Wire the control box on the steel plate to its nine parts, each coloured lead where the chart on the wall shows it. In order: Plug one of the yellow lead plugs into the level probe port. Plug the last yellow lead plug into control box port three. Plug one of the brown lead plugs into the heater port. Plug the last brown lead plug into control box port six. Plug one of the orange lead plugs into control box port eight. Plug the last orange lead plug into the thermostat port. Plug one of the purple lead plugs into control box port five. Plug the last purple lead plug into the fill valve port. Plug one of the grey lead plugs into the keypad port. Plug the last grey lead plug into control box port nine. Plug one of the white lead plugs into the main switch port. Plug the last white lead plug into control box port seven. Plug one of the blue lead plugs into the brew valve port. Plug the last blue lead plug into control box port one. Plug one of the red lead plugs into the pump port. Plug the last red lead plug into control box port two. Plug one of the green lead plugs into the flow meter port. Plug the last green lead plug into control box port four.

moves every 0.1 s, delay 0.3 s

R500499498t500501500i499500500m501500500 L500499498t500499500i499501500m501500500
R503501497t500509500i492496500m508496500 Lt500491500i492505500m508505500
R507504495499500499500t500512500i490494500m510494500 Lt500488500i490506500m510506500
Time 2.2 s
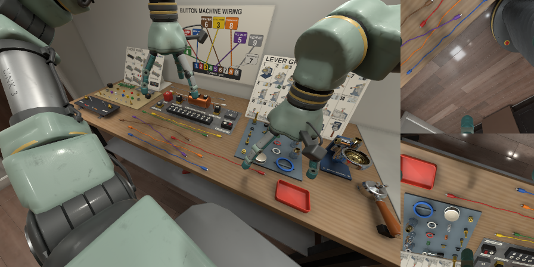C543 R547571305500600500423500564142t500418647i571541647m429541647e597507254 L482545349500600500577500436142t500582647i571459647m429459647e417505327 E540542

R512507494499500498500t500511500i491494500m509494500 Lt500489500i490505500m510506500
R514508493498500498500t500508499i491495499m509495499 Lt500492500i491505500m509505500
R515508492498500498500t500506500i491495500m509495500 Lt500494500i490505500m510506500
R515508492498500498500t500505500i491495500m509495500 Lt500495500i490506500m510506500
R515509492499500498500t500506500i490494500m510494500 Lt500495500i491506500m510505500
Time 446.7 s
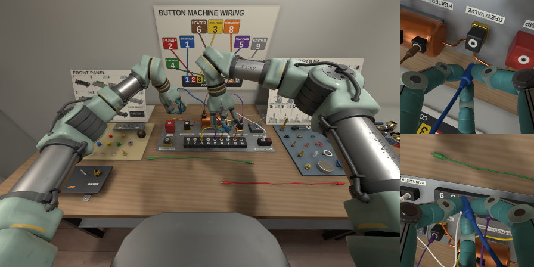C543 R526591354527596491415528545009t500486644i510507645m491506645e569536320 L478599397532590530433544440009t500514644i510493645m490493644e424562320 E500542

R500503501499502500500
R500500499
hold
hold
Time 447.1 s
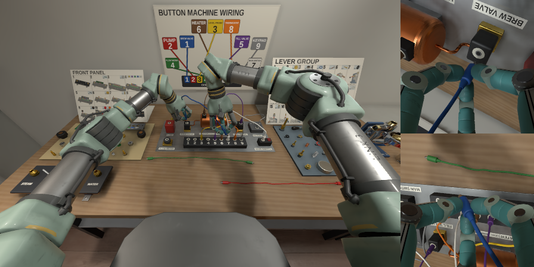C543 R526597357525596485418529550009t500486644i510507645m491506645e566540321 L482613403534588534438548438009t500514644i510493645m490493645e431570320 E500542

Lm515503492
hold
L501498497
hold
Rm516497492
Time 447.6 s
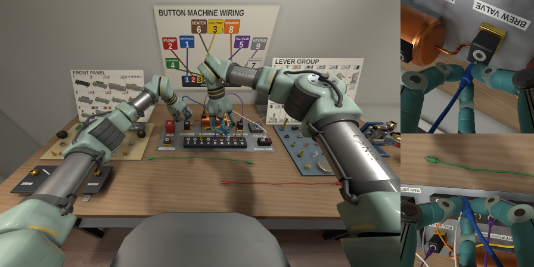C543 R526597357525596485419530550009t500486644i510507645m491506644e565540321 L483613404534587534438549438009t500514644i510493645m490493644e431571320 E500542

Ri483496491
hold
hold
L500501498501500499500
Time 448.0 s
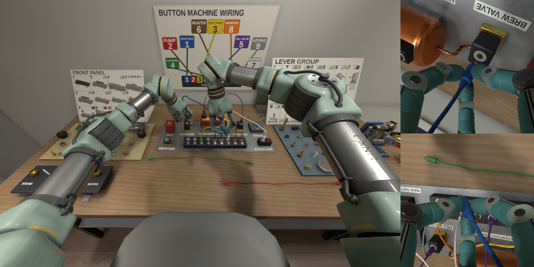C543 R526597357525596485419530550009t500486644i510507645m491506644e565540321 L483613403534587534438549438009t500514644i510493645m490493644e431571320 E500542

L500503498
L500506498502500499500
L500505498
Rt500503498 L500506498
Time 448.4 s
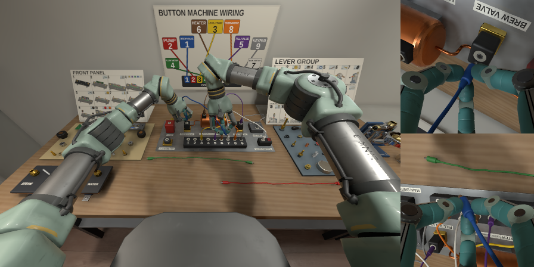C543 R526597357525596485419530550009t500486644i510507645m491507645e565540321 L483613403535587534438549438009t500514644i510493645m490493644e431571320 E500542

L500507498
Rt500503499 L500508498
Ri483495490 L501508499m515504492
L501508499
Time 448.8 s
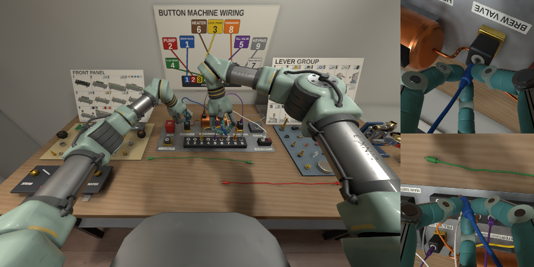C543 R526597357525596485419530550009t500486644i510507645m491507645e566540321 L483616403535586536438550439009t500514644i510493645m490493644e430573319 E500542

L501508499
Ri484496491m517497491 L500507499499500500500m514504493
Li485505492
hold
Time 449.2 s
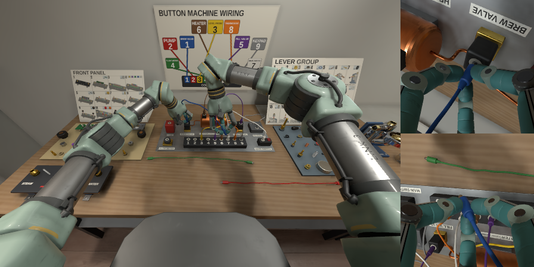C543 R526597358525596485419530550009t500486644i510507644m491506645e565541321 L483618404536586536439551440009t500513643i509492645m490492645e430574320 E500542

hold
Lt500498500m515506492
Lt500495499i482508489m519508489
L500504498500500499500t500489495i475513482m526512482
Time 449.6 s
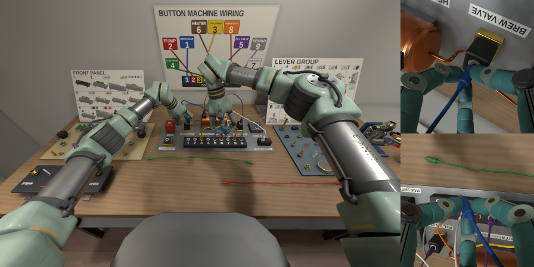C543 R526597358525596485419530550009t500486644i510507644m491507645e565541322 L483618404536586536439551439010t500512643i509491645m490491645e431574320 E500542

L500505498t500488494i474513481m527513481
L500507498500500498500i474514480
L501509498
L501511498
L501512498m527513480
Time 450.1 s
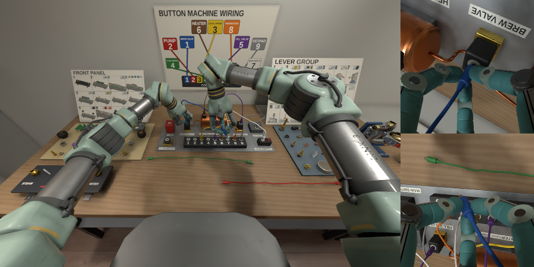C543 R526597358525596485419530550009t500486644i510507644m491507645e565541322 L482618404536586536439551439009t500511643i509491644m491491645e430575320 E500542

hold
hold
hold
hold
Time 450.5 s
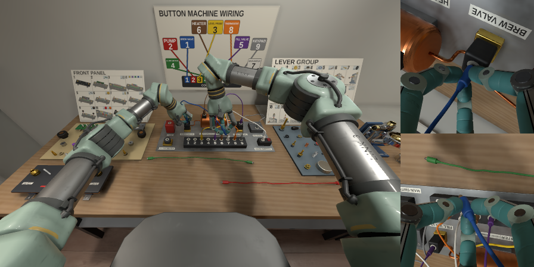C543 R526597358525596485419530550009t500486644i510507644m491507645e565541322 L483619404538585536440552440008t500510642i509491644m491490644e430576320 E500542

hold
L501504499
L501500499
L501497499
Rm517496491 L501495499t500492496i479510486m521510486
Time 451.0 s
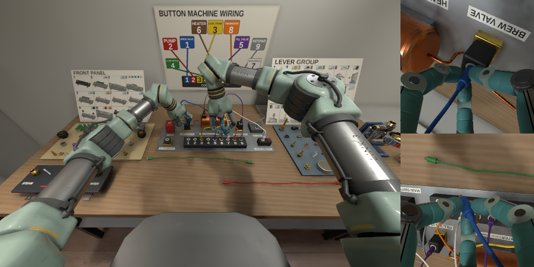C543 R526597358525596485419530550009t500486644i510507644m491507645e565541322 L483620404538585536440552440008t500511642i509491644m491490644e430576320 E500542

Lt500497498i492503496m508503496
Lt500500499i500499500m500499500
Lt500501499i501498500m499498500
L501496499
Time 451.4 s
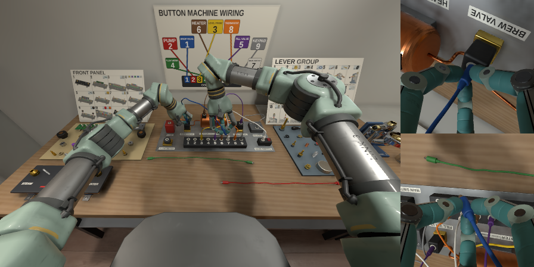C543 R526597358525596485419530550009t500486644i510507644m491506645e565541321 L483619403537586535440551439009t500512643i509492645m491492644e430575319 E500542

L501492499
L500486498
L499475496t500498500
R499499499500500501500 L495467492t500497499
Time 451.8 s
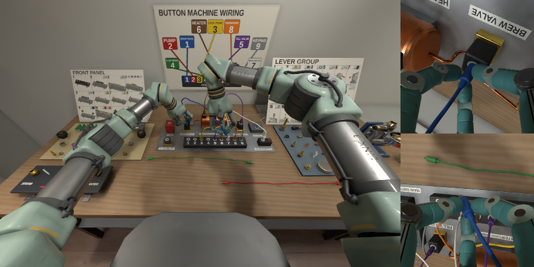C543 R526597357525596485419530550009t500486644i510507644m491506645e566540321 L483619403537586536440552439014t500515643i511490645m489490645e430575319 E500542

R492501502503502504500 L483464480
R483504506506504507500 L470468466500501501500t500501501i503500501m497500501
R475507509508505509500 L467474458499504504500t500505503i505500501m495500501
R472507510509506510500 L472480456497508508500t500506504i505500502m495500502
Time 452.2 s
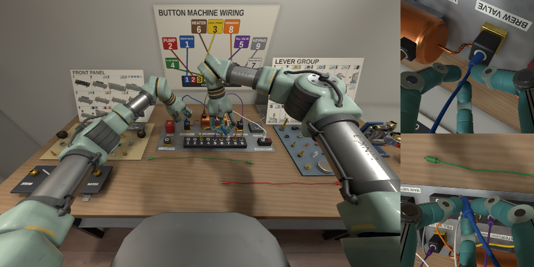C543 R526597357525596485419529550009t500486644i510507644m491506645e565540321 L482611402537586536440552439012t500513643i511490645m489490644e428572319 E500542

R472507510510506511500 L482485458494512513500t500505502i504500501m496500501
R473507510510506511500 L488489460493515516500t500503501
R474508510510506511500 L489490459492516518500
R474508511510506511500 L484492456492517518500i501500500
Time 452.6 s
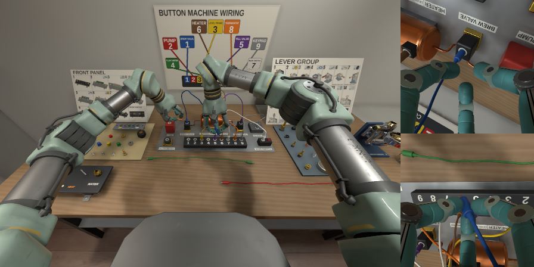C543 R518599361515599492420517557009t500486644i510507644m491506645e565545322 L472603390535588533434548442020t500517646i515490646m485490646e413569315 E500542

R473508510509507511500 L476494450492517518500
R472507510509506511500 L468496445492516518500m499500500
R472507510509506511500 L463498442492516517500
R473508510510506511500 L460498440493516517500
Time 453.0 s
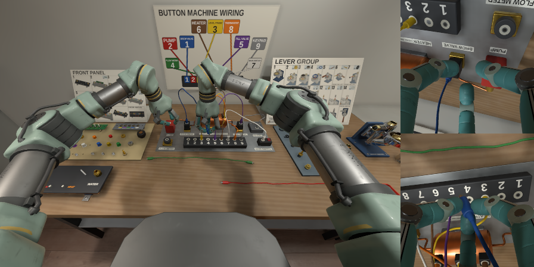C543 R508602365503600502423501563009t500486644i510507644m491506645e563551322 L467601377522595521417529452023t500519646i517490646m484490646e408561314 E500542

R474509510510506511500 L460499440493516517500
R476510510510506511500 L460499440493516518500
R478513510509506511500 L460499440492516518500
R479518511509506510500 L460499440492516518500
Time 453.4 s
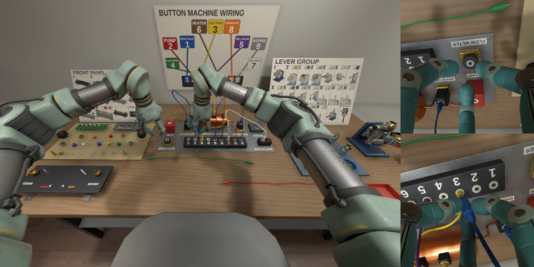C543 R499605369491599512428485568009t500486644i510507644m491506645e562558323 L455600358506599511406509467023t500519646i517490646m483490646e399554309 E500542

R481525512508505509500 L460499440492515517500
R483530513507504508500 L462499442492515517500
R488529511506504507500 L467499450494513514500
R492523508505503505500 L475499462495510511500
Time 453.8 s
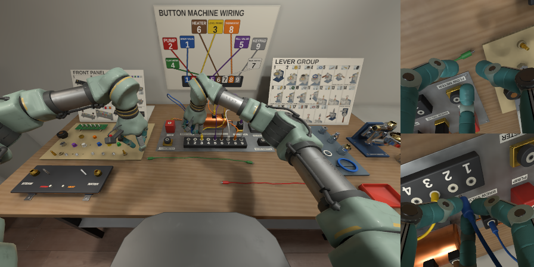C543 R491610374481595523435470570009t500486644i510507644m491506645e560566322 L441600339487599504402488484023t500519646i517490646m483490646e389547302 E500542

R497513505 L486499476497506507500
hold
R501501500
hold
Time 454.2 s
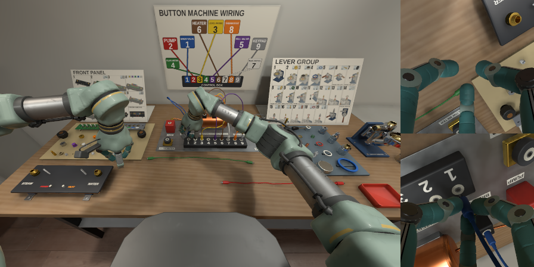C543 R487619378476592530441462571009t500486644i510507644m491506645e558576320 L430600324473596501404473499023t500519646i517490646m483490646e382542295 E500542

hold
hold
hold
hold
R502498499 L501499500
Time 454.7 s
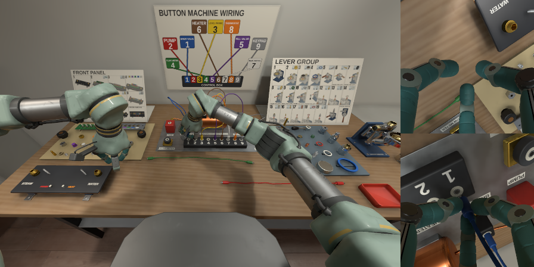C543 R486620378475592531441461570009t500486644i510507644m491506645e558578320 L429600322471596500404471501023t500519646i517490646m483490646e382541294 E500542

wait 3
R501498498
hold
hold
R502501500501500501500
R502503501
R502505500
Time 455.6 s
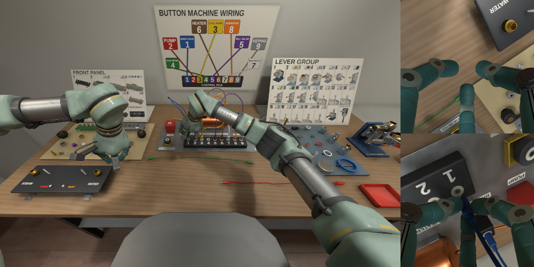C543 R487620378476592531441461570009t500486644i510507644m491506645e558578320 L429601322471596500404471501023t500519646i517490646m483490646e382541294 E500542

R501505500
R501506499 L501498499
R501507499
R501508499
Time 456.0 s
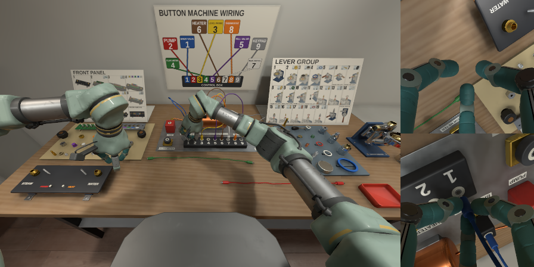C543 R487621378475592531441460570009t500486644i510507644m491506645e559579320 L429601322471596500404471501023t500519646i517490646m483490646e382541294 E500542

R501508499
R501508499t500502499m516497491
R501508499500501500500i485496492m516497492
Ri485496492m515497492
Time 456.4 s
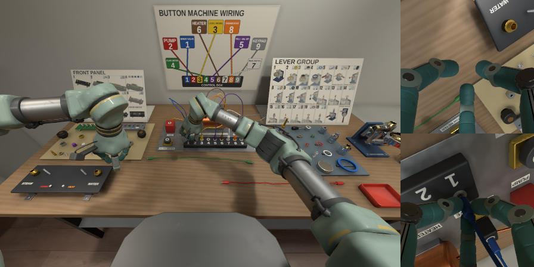C543 R487624379475591532441459570009t500486644i510508644m491507645e559581319 L429600322471596500404471501023t500519646i517490646m483490646e382541294 E500542

hold
hold
R502505498500500502500t500504498i481493488m520493487
R503505498500500503500t500510494i474488481m527489480
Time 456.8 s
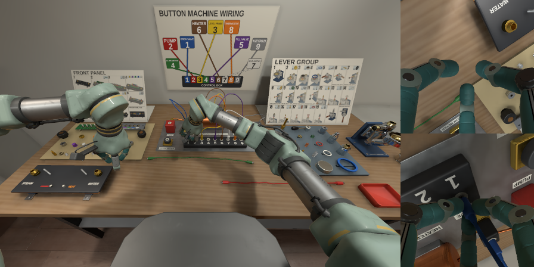C543 R487625379475591532442459570009t500487643i510509644m491508645e558581319 L429600323471596501404471501023t500519646i517490646m483490646e382541295 E500542

R503507498t500511494i473488480m528488479
R502509498499500502500
R501511498
R501512498m527489481
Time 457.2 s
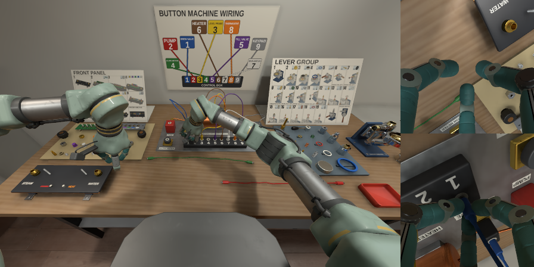C543 R487625379473590533443457570008t500488643i509509644m491508644e559582319 L429601323471596500404471501023t500519646i517490646m483490646e382541295 E500542

Rt500509496i475487482
Ri474487481
hold
hold
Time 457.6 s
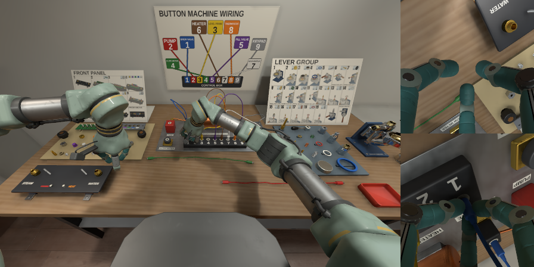C543 R487626379471590533443457570008t500489642i509509644m492508644e560584319 L429600323471596501404471501023t500519646i517490646m483490646e382541295 E500542

Ri475487482m527489480
hold
R501505499
R501501499
R501498499
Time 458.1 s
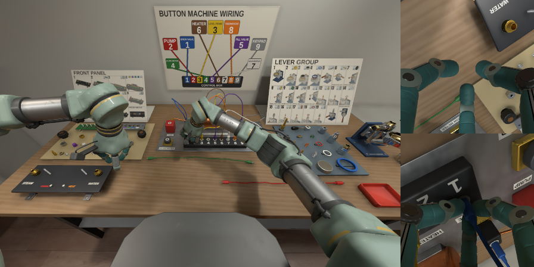C543 R487626379471590533443456570008t500488643i509509644m492508644e560584319 L429600323471596501404471501023t500519646i517490646m483490646e382541295 E500542

R501496499
R501495499t500505498i486494492m515494492
Rt500501500i499500500m501500500
R501493499t500499499i501501500m499501500
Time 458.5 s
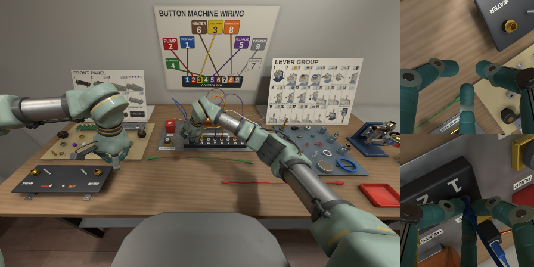C543 R487626379472590532443457570008t500488643i509509644m492508644e560584319 L429601323471596500404471501023t500519646i517490646m483490646e382541295 E500542

R501490499t500500499
R501481498i499501499 L506499498
R503470496 L515499497
R507465491499497498500 L523500496
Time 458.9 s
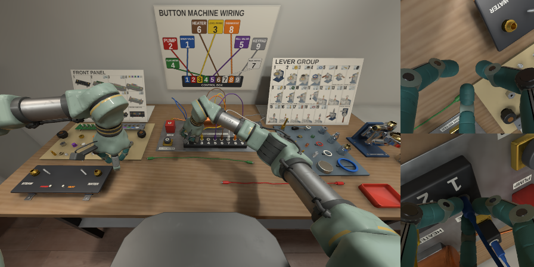C543 R487625378472591532443458571011t500486644i511509645m490508645e560583318 L429600322471596500404471501023t500519646i517490646m483490646e382541294 E500542

R513466485497491493500t500500501i501500500m497502500 L528500496
R518472479495486488500t500497502i504500502m495502502 L530500496
R520476476494483486500t500495502i505500502m494502502 L530500496
R524479472493482485500t500495502i505501502m495501502 L530500496
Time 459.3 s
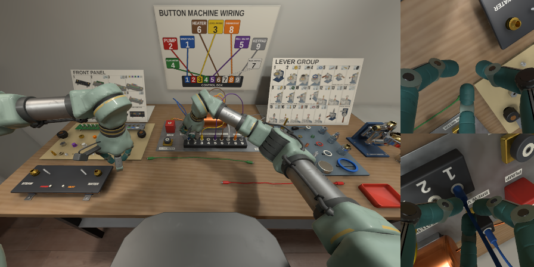C543 R488618378472590532443457570011t500486643i511510644m491508644e562578320 L432601322471596501404471501023t500519646i517490646m483490646e384541297 E500542

R531481469493483486500 L529500496
R541484464494485487500t500498501m498500501 L530500496
R549488460494487489500 L530500496
R554492458495488490500 L530500496
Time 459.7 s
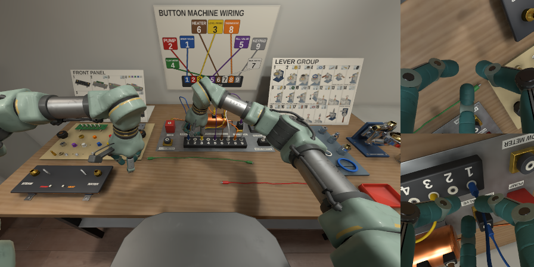C543 R494610371480595523427470561020t500482645i515510646m485510646e565568322 L441601321471596500404471501023t500519646i517490646m483490646e391542303 E500542

R556494457495488490500i501500500 L530500496
R556495456495488490500 L529500496
R556495456495488490500 L529500496
R556495456495489490500 L529500496
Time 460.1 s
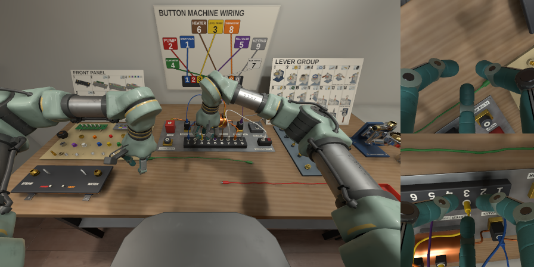C543 R508606358490598514415484550023t500480646i516510646m483510647e576560320 L451602320471596500404471501023t500519646i517490646m483490646e399543309 E500542

R556495456495489490500 L529500496
R556495456495489490500 L529500496
R556495456495489490500 L529500496
R556494456495489490500 L528500496
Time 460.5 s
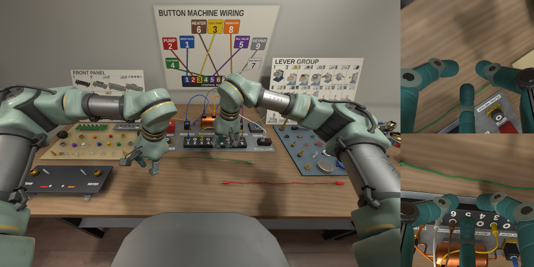C543 R526604344500600509408496538023t500480646i517510646m483510647e592556315 L460602319471596500404471501023t500519646i517490646m483490646e408544314 E500542

R556494456495489490500 L528501496
R555494456495489490500 L528501496
R555495456495488490500 L528501496
R554495456495488490500 L528500496
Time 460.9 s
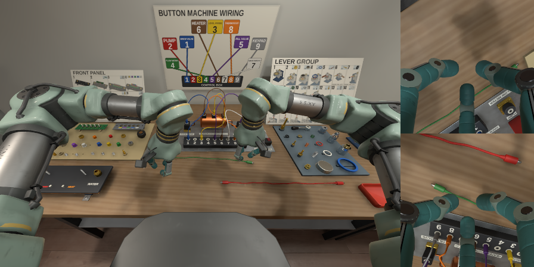C543 R545603330510599504404508526023t500480646i517510646m483510647e606551308 L469602318471596500404471501023t500519646i517490646m483490646e417545318 E500542

R555495456495488491500 L528500496
R549495460496490491500 L525500497
R540496467497492493500 L521500497
R526496478498495495500 L513499498
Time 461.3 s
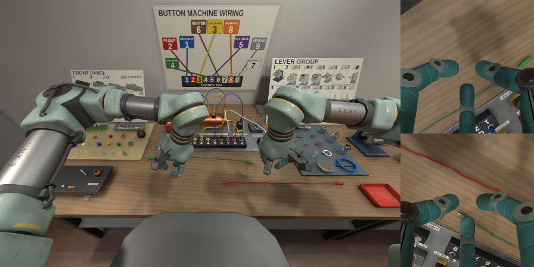C543 R563602316520598502403520512023t500480646i517510646m483510647e619546297 L478603317470596500404470501023t500519646i517490646m483490646e426546321 E500542

R513497488498497497500 L506499498
hold
hold
hold
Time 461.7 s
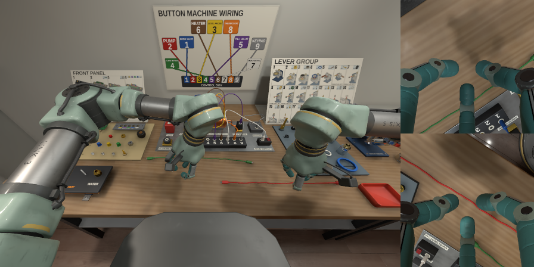C543 R577601305527596500404527502023t500480646i517510646m483510647e628543285 L486603317470595500405470501023t500519646i517490646m483490646e433547322 E500542

hold
hold
hold
R498499499 L498499499
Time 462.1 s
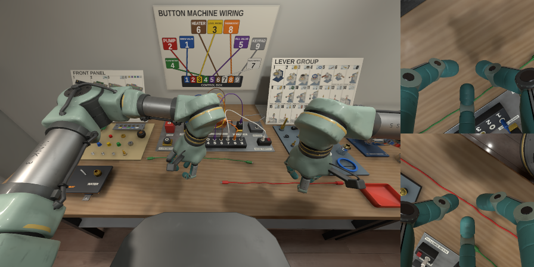C543 R579600304529596500404529500023t500480646i517510646m483510647e629543284 L486603316471596500404471501023t500519646i517490646m483490646e434547322 E500542

R497499499 L497499499
hold
hold
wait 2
B502496500
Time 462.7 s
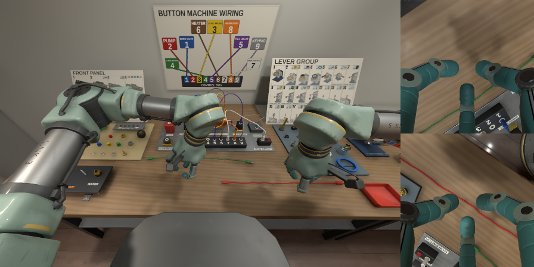C543 R579600304529596500404529500023t500480646i517510646m483510647e628543285 L486603316471596500404471501023t500519646i517490646m483490646e434547322 E500542

B509487499
B517476498
B520472497
R505502503 B516477498
B508488499
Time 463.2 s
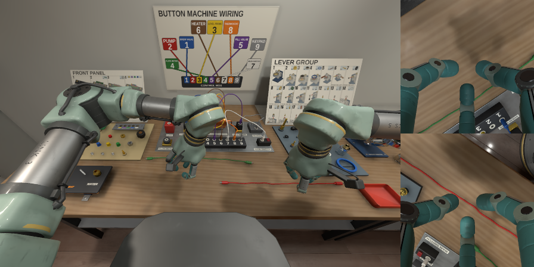C543 R579600304529596500404529500023t500480646i517510646m483510647e630543286 L487603317471596501404471501023t500519646i517490646m483490646e435547323 E500542

R495495494501500499500
L491497493
hold
hold
